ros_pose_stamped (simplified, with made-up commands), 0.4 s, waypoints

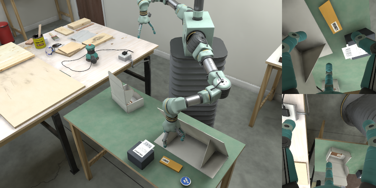R 395 -271 381, 0 0 -100, -50 86 0, 142, tips 0 -82 147, 71 41 147, -71 41 147. L 210 687 194, 0 -1 -100, 54 84 -1, 103, tips 0 59 147, 52 -30 147, -52 -30 147. Base. Camera 274 1615 1236, 7 -78 -62, -100 -6 -4
right_pose: {position: {x: 0.3952, y: -0.2707, z: 0.3807}, orientation: {x: 0.261, y: -0.965, z: -0.001, w: 0.002}}
right_gripper: {position: 0.1421}
right_thumb: {thumb_x: 0.0000, thumb_y: -0.0820, thumb_z: 0.1468}
right_index: {index_x: 0.0708, index_y: 0.0413, index_z: 0.1466}
right_middle: {middle_x: -0.0711, middle_y: 0.0413, middle_z: 0.1467}
left_pose: {position: {x: 0.2099, y: 0.6873, z: 0.1940}, orientation: {x: -0.281, y: -0.960, z: 0.003, w: 0.001}}
left_gripper: {position: 0.1033}
left_thumb: {thumb_x: 0.0000, thumb_y: 0.0595, thumb_z: 0.1467}
left_index: {index_x: 0.0519, index_y: -0.0299, index_z: 0.1470}
left_middle: {middle_x: -0.0517, middle_y: -0.0297, middle_z: 0.1468}
base: {forward: 0.0000, left: 0.0000, turn_left: 0.000}

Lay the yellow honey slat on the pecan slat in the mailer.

right_pose: {position: {x: 0.3951, y: -0.2713, z: 0.3805}, orientation: {x: 0.261, y: -0.965, z: 0.001, w: 0.001}}
right_thumb: {thumb_x: 0.0000, thumb_y: -0.0820, thumb_z: 0.1464}
right_index: {index_x: 0.0706, index_y: 0.0413, index_z: 0.1466}
right_middle: {middle_x: -0.0710, middle_y: 0.0413, middle_z: 0.1468}
left_pose: {position: {x: 0.1987, y: 0.7105, z: 0.1288}, orientation: {x: -0.273, y: -0.962, z: 0.002, w: -0.002}}
left_gripper: {position: 0.1038}
left_thumb: {thumb_x: 0.0000, thumb_y: 0.0596, thumb_z: 0.1467}
left_index: {index_x: 0.0521, index_y: -0.0301, index_z: 0.1470}
left_middle: {middle_x: -0.0520, middle_y: -0.0303, middle_z: 0.1466}
base: {forward: -0.0001, left: 0.0002, turn_left: 0.000}
